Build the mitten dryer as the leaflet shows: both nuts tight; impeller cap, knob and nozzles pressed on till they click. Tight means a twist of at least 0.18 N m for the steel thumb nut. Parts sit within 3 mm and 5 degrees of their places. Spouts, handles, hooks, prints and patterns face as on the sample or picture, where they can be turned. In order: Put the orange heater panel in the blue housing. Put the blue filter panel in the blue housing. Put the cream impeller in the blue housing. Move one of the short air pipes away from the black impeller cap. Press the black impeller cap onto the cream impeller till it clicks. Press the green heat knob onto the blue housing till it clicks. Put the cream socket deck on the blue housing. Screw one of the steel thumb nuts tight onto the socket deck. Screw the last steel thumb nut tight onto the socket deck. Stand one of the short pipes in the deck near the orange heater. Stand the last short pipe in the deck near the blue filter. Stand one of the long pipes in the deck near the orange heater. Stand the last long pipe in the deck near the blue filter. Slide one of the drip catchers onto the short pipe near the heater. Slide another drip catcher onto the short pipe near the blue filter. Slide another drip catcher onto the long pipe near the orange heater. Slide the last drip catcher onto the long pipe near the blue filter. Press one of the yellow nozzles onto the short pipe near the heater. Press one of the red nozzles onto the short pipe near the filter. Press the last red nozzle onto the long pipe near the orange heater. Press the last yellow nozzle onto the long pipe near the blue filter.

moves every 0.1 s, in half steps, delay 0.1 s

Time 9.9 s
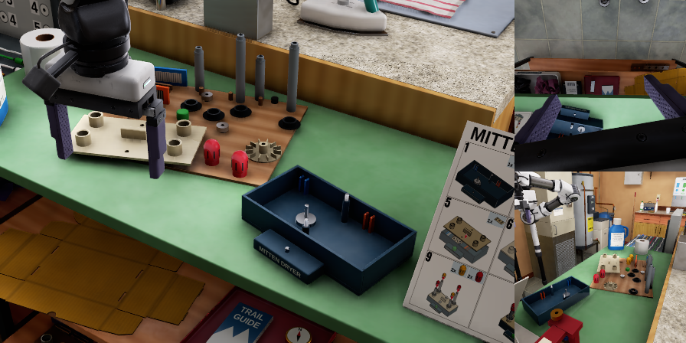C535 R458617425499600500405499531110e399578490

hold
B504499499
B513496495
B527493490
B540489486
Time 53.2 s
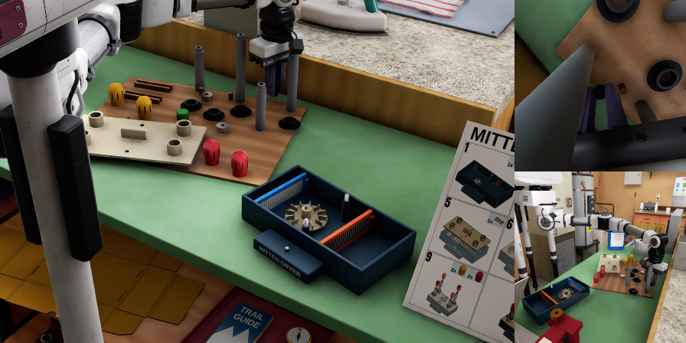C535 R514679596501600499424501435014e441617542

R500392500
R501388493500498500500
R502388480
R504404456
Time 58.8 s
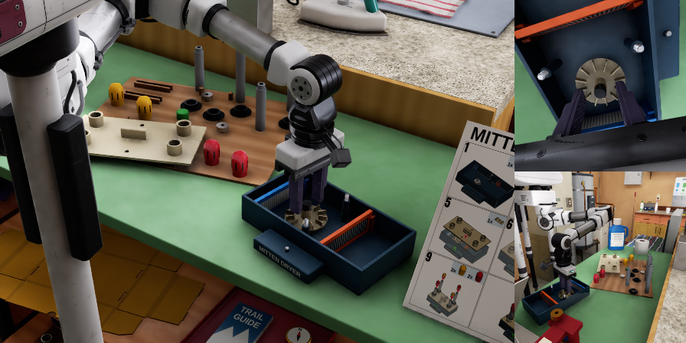C535 R524679490500600500426500433040e450604539

R480464528500490500500
R462468558500478500500
R447478578500460500500
R439488590500448500500
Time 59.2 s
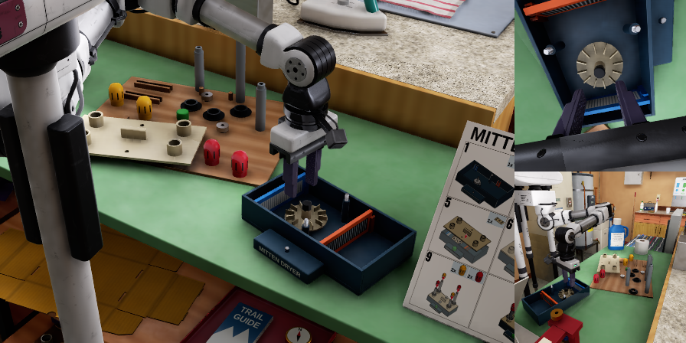C535 R520672496500600500431500428040e443600540

R436496593500442500500
R435500595500440500500
R435502595499438501500
R435502595499440501500
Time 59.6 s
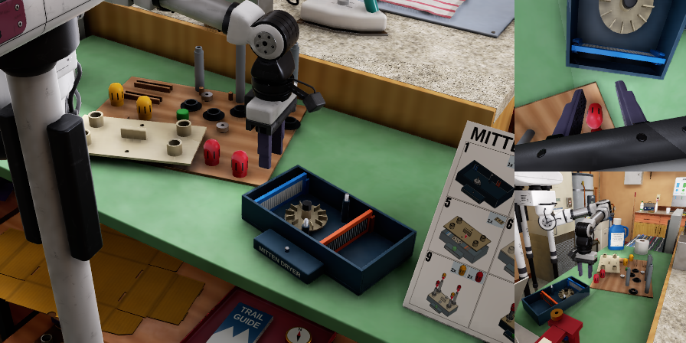C535 R507670514500600500464500407040e422597541

R435502595500440500500
R435502595501440501500
R435502595501440501500
R438502594500440500500
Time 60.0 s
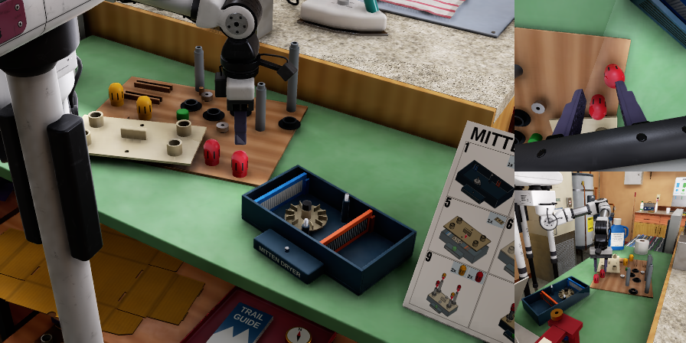C535 R494671534500600499508499400040e405596538

R435502595500440500500
R435502595500440500500
R435504595501440501500
R436506593501442501500
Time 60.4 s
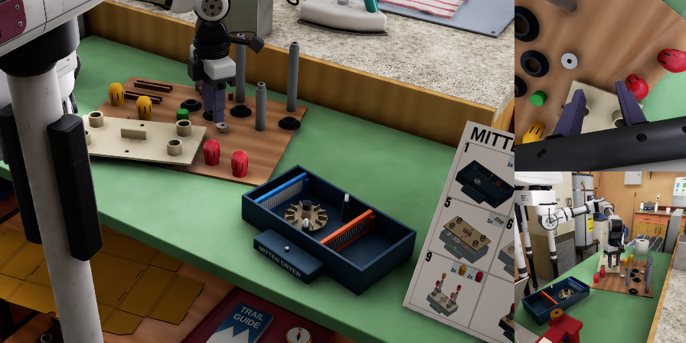C535 R481671554500600499549499413040e394596534

R437512589500448500500
R443516583500458500500
R457522561500474500500
R475524537501488501500
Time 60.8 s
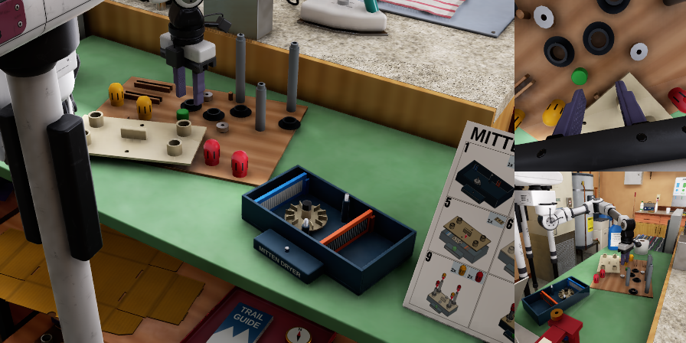C535 R468673572501600499578499437040e389598533

R490516515
hold
R500500500
hold
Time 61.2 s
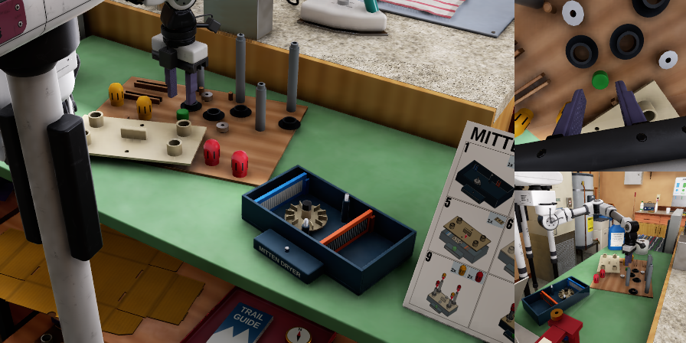C535 R465676577500600499581499441040e388600533

R500502500
R500510500
R500522500
R501534501
R501542501
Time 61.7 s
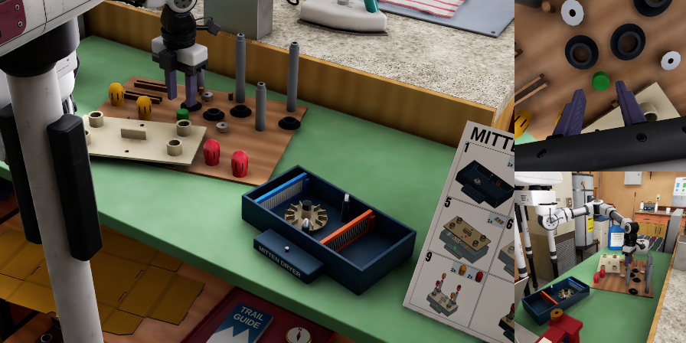C535 R465678577500600499581499441040e388601533

R500540500
R500530500
R500516500
hold
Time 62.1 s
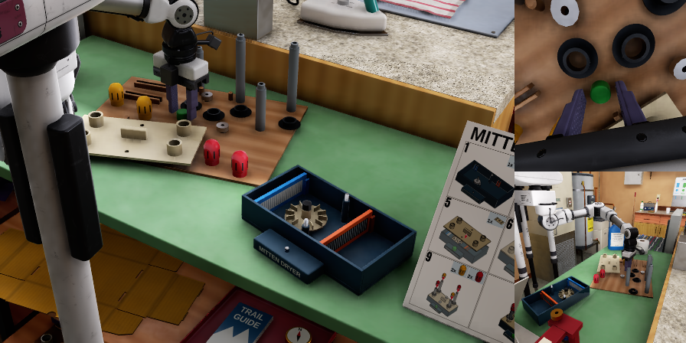C535 R465686577500600499581499441040e389605534

hold
hold
R500500500500500500460
hold
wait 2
